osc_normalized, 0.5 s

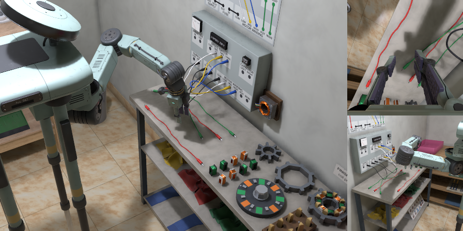R 605 -96 109, 22 7 -97, 83 51 22, 40. Base. Camera -186 -1264 1223, 42 66 -62, 85 -53 1

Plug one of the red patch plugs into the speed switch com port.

[0.516, -0.434, -0.252, 0.053, 0.190, -0.604, 0.33, 0.000, 0.000, 0.000]
